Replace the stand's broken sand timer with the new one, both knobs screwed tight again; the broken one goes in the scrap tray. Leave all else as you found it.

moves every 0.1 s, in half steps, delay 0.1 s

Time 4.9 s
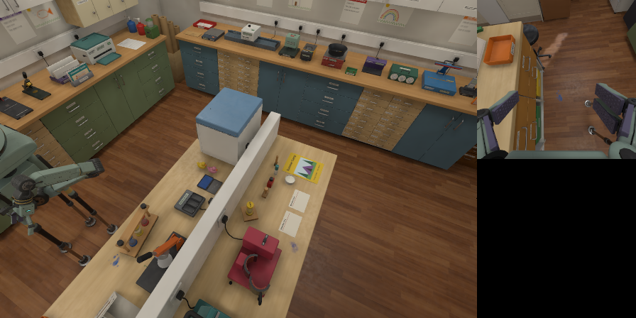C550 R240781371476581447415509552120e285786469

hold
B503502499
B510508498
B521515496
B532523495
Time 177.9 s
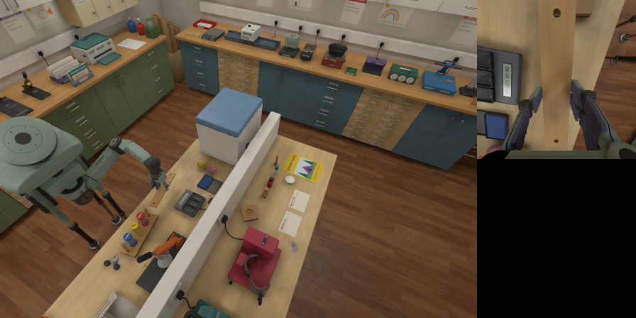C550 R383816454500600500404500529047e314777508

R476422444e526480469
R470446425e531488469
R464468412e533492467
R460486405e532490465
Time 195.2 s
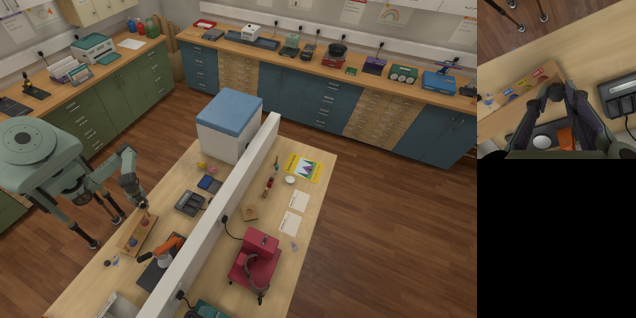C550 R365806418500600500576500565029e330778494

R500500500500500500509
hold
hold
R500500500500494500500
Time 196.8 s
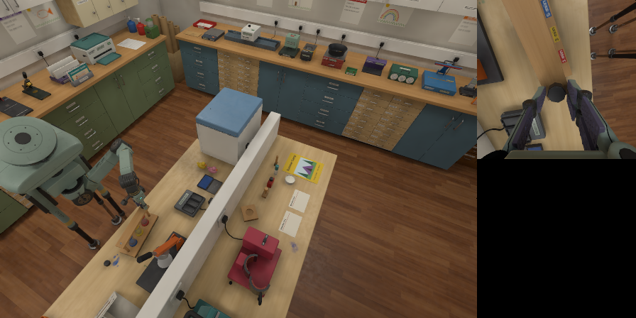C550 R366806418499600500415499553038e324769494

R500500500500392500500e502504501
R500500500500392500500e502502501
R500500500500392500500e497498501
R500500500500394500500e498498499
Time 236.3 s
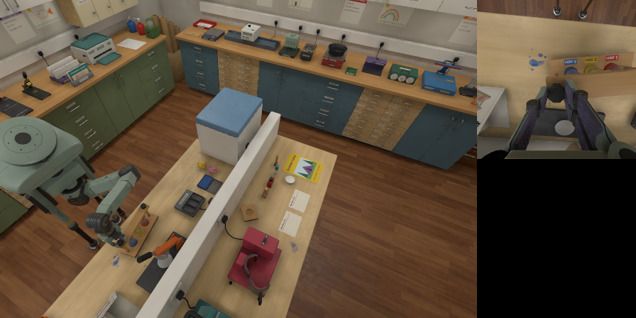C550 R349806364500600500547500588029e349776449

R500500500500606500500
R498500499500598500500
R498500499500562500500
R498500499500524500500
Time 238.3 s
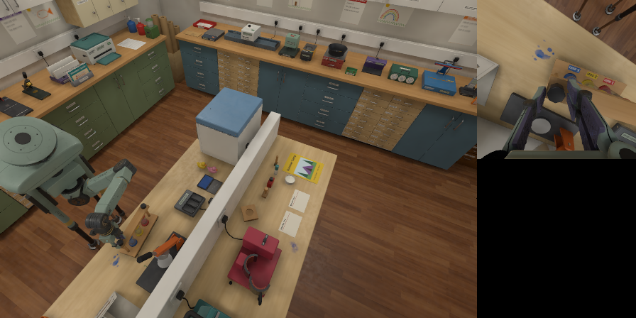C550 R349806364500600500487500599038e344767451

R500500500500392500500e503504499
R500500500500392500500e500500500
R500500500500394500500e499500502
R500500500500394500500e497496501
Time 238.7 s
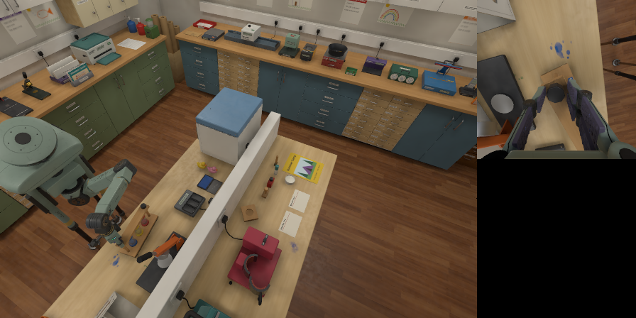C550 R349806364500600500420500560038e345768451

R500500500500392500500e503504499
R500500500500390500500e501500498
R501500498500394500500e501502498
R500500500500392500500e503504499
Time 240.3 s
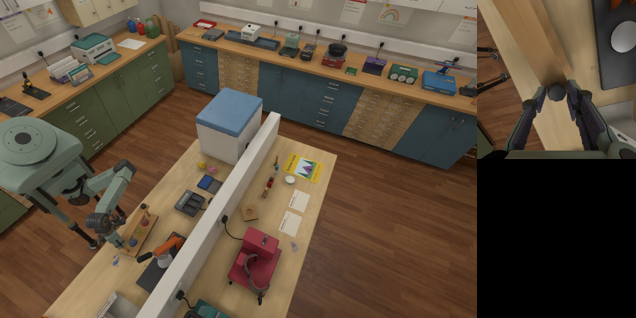C550 R349806364500600500579500439038e344767451

R500498500500474500500
hold
R500502500500500500486
R500500500
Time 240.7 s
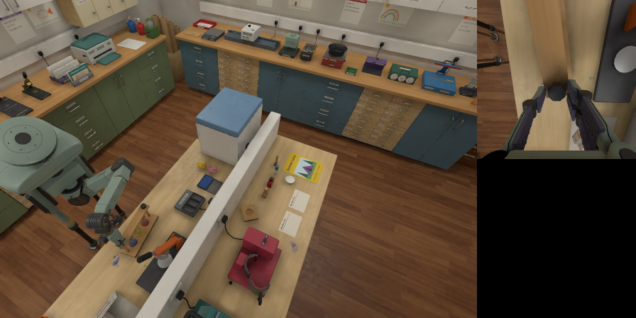C550 R349805364500600500590500456038e343764452

hold
hold
hold
hold
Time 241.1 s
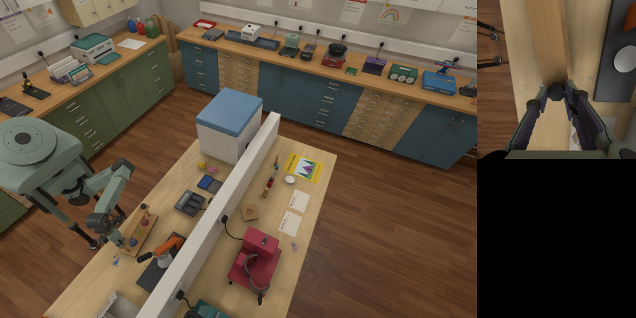C550 R349805364500600500590500456029e343764452

R500500500500508500493
R500500500500546500500
R500500500500586500500
R500500500500604500500e526546488
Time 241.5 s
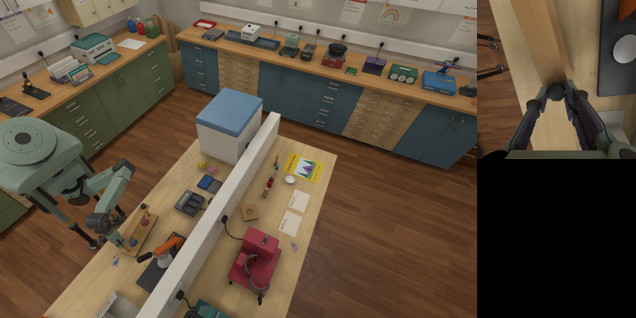C550 R349805364500600500578500437029e343766451

R500500500500608500500
R500500500500610500500
R500500500500610500500e509518493
R501500498500612500500
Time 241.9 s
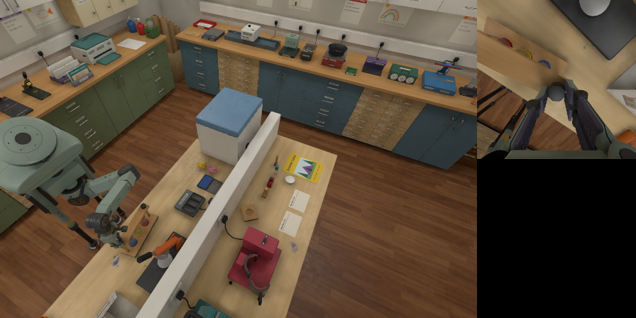C550 R349805364500600500510500400029e348775449

R501500498500610500500e500500500
R501500498500610500500e501502498
R501500498500610500500e497492501
R501500498500608500500e501502496
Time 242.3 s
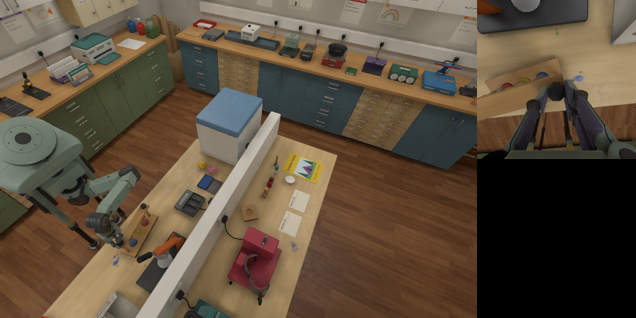C550 R349806364500600500436500423029e349776449

R499500497500610500500e498496499
R499500497500608500500e501504496
R499500497500612500500e498496499
R499500497500610500500e501502496
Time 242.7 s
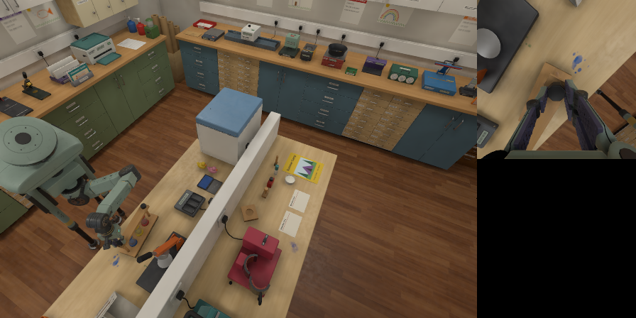C550 R349806364500600500400500492029e349776449

R499500497500610500500e498496499
R499500497500608500500e498496499
R497500497500608500500e497492501
R497500497500610500500e501500498
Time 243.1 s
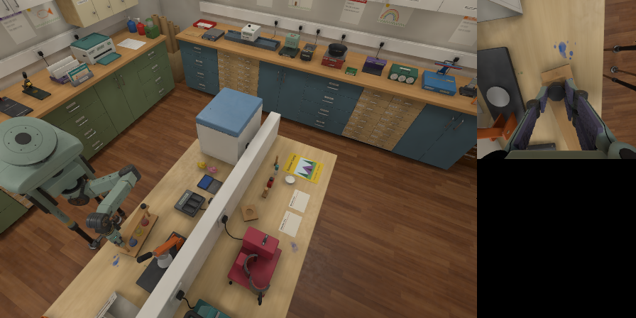C550 R349806364500600500425500566029e349776449

R497500497499610502500e500498500
R497500497499612502500e501502498
R496500499500612500500e500498500
R496500499500610500500e501504496
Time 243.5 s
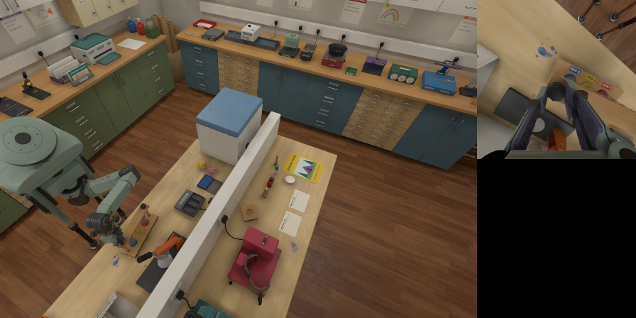C550 R349806364500600500495500600029e349776449

R496500499499610502500e500500500
R496500499499612502500e501502498
R496500499500610500500e500498500
R496500499500608500500
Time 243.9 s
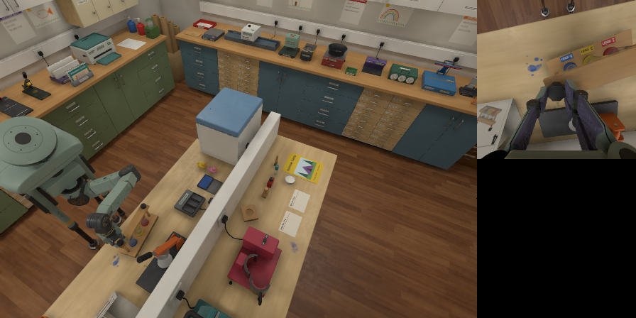C550 R349806364500600500568500573029e349776449

R496502499500602500500e510524491
R498500499500564500500
R497500501500524500500
hold
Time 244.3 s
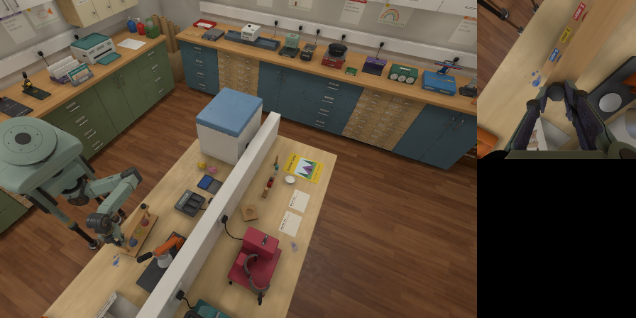C550 R349806364500600500597500523029e350780447

hold
R500500500
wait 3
R500500500500500500510
R500500500500500500509
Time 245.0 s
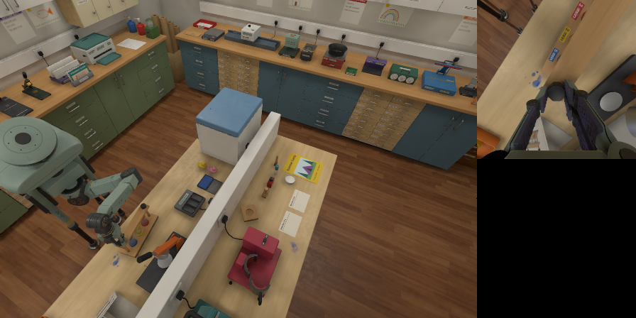C550 R349806364500600500597500523029e350780447

hold
hold
R500500500500484500500
R498500499500444500500
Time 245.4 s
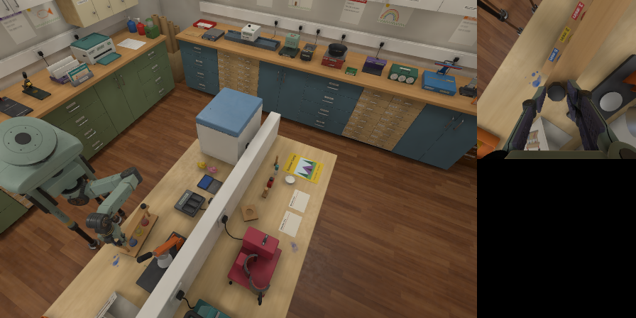C550 R349806364500600500597500524038e350780447

R497500501500408500500
R499500502500394500500
R500500500499392502500
R500500500500390500500e476454513
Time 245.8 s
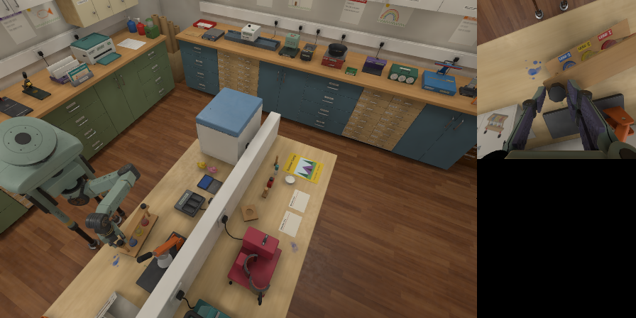C550 R349806364500600500563500578038e348774449

R500500500500394500500
R500500500500392500500e490482505
R502500501500394500500e503506499
R502500501500392500500e502504501
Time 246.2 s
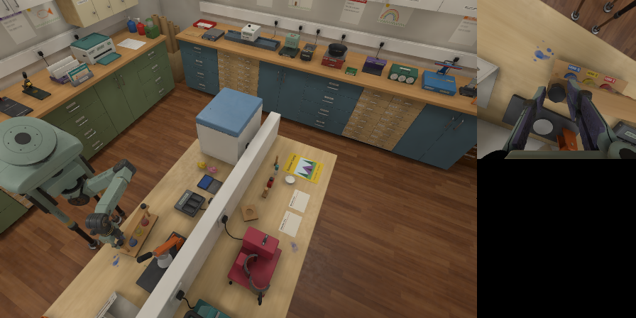C550 R349806364500600500489500599038e344767451

R500500500500394500500e499498502
R498500499500392500500e497494503
R500500500500394500500e502504501
R500500500500392500500e500502500
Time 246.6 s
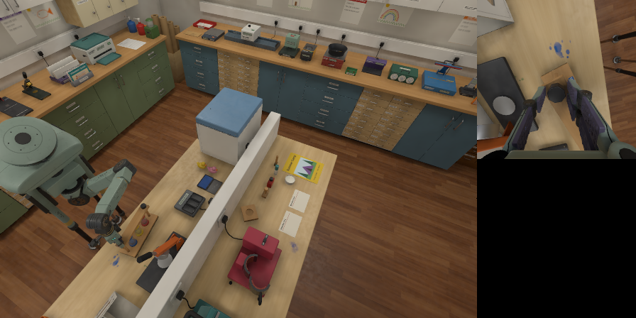C550 R349806364500600500422500563038e344767451

R500500500500392500500e502504501
R500500500500392500500e503504499
R500500500500394500500e500500500
R500500500500392500500e499498502
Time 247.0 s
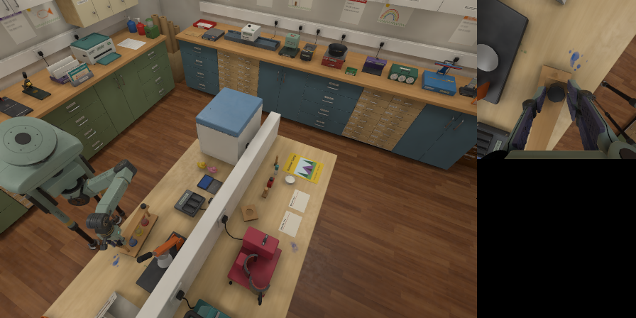C550 R349806364500600500400500490038e345768451

R500500500500390500500e497494501
R500500500500392500500e503504499
R500500500500390500500e500502500
R500500500500390500500e503504499
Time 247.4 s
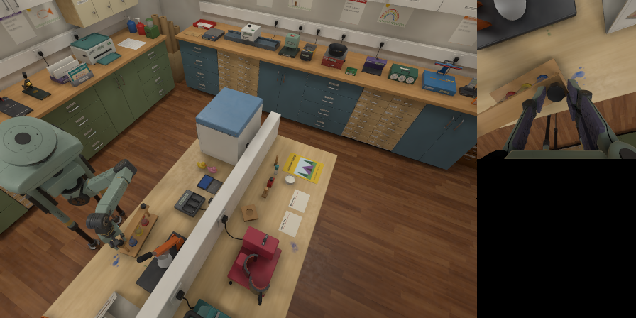C550 R349806364500600500437500422038e345768451

R500500500500392500500e497494501
R500500500500394500500e498496499
R500500500502392501500e501502498
R500500500500392500500e501500498
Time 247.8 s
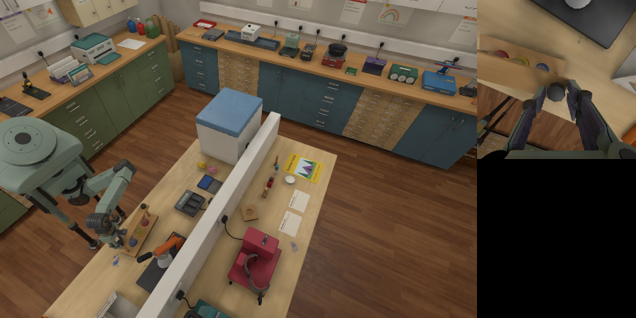C550 R349806364500600500511500401038e344767451

R500500500500392500500e503504499
R499500502500392500500e497494501
R500500500500408500500
R500500500500448500500
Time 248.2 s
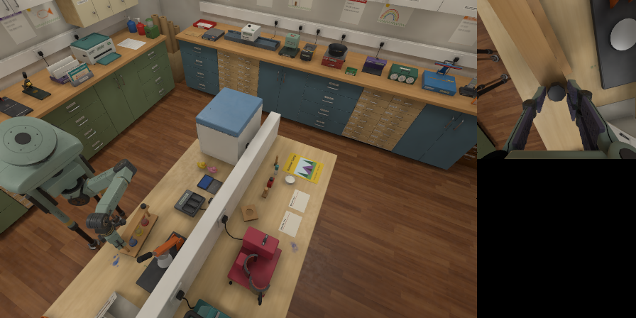C550 R349806364500600500577500436038e344767451

hold
hold
R500500500500502500486
hold
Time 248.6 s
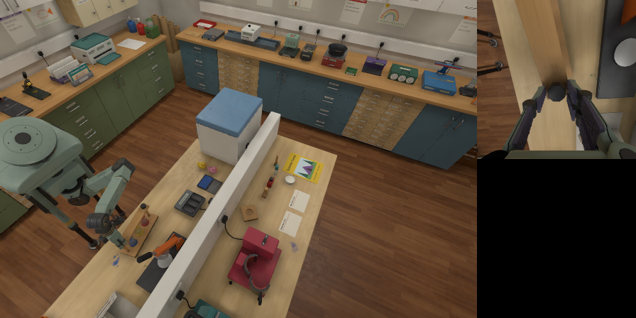C550 R349806364500600500585500448038e343765452

hold
hold
hold
hold
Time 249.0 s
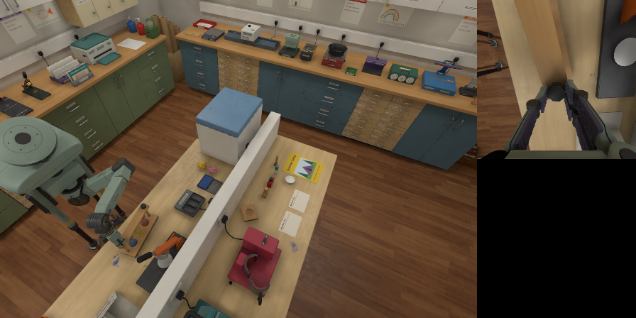C550 R349806364500600500585500447029e343765452

R500500500500516500493
R500500500500556500500
R500500500500592500500
R500500500500604500500e524546485
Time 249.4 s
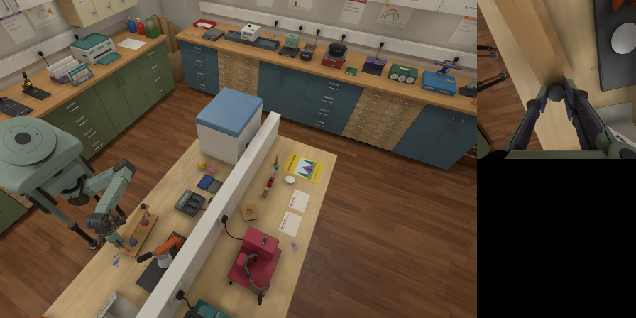C550 R349806364500600500569500427029e344767452

R500500500500608500500
R500500500500608500500
R500500500500608500500e506512494
R501500498500608500500e501502496
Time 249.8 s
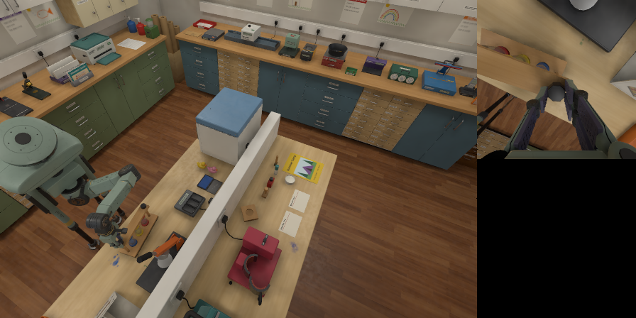C550 R349806364500600500497500400029e349776449

R501500498500610500500e498496499
R501500498500608500500e503506499
R501500498500598500500e497494501
R501500498500570500500
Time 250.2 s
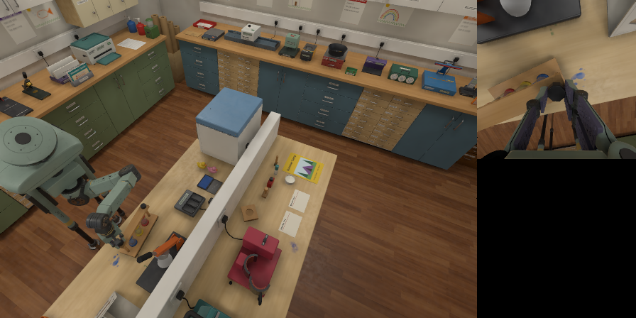C550 R349806364500600500427500431029e349776449

R501500498500546500500
R499500497500536500500
R499500497500536500500e501502496
R499500497500536500500e495488502
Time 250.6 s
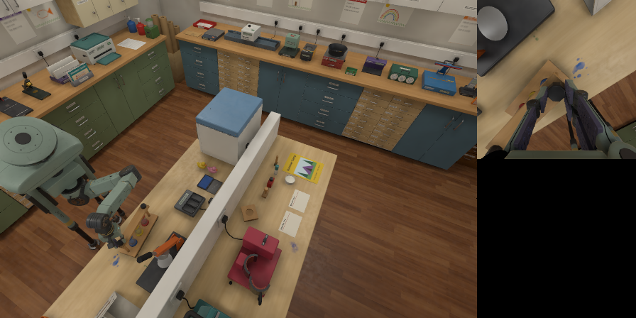C550 R349806364500600500408500461029e349777449

R499500497500546500500e494488504
R499500497500572500500e501500498
R499500497500596500500e501500498
R499500497500606500500e501502498
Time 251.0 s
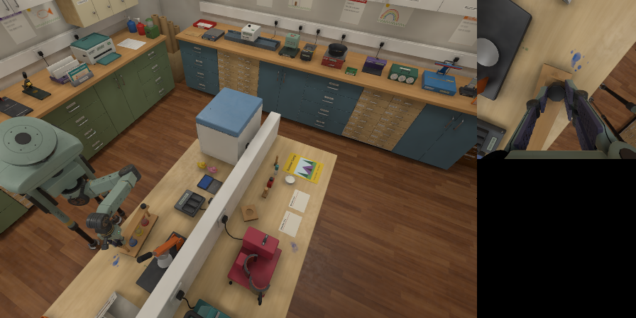C550 R349806364500600500400500503029e349776449

R499500497500606500500e498498499
R499500497500606500500e501502498
R497500497500610500500e500498500
R497500497500608500500e501500498
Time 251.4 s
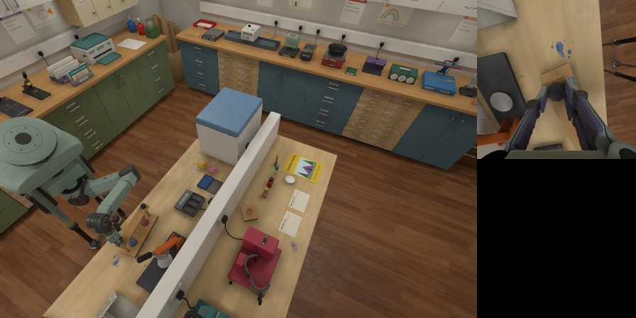C550 R349806364500600500431500572029e349776449

R497500497499608502500e499498502
R497500497499608502500e501502498
R496500499500608500500e499498502
R496500499500608500500e503506499
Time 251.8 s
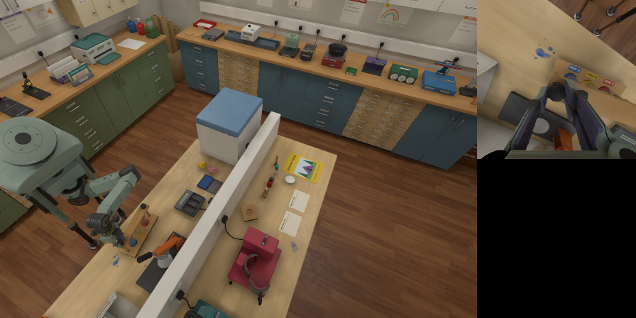C550 R349806364500600500503500600029e349776449

R496500499499608502500e500498500
R496500499499610502500e501502498
R496500499500608500500e497496501
R498500499500608500500
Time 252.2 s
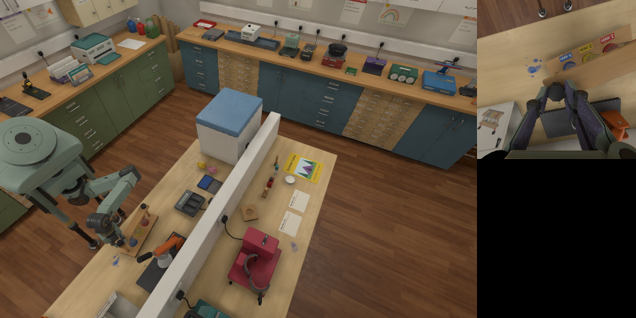C550 R349806364500600500572500569029e349777449

R498500499500592500500
R498500499500550500504
R498500499500516500500
Re497494501
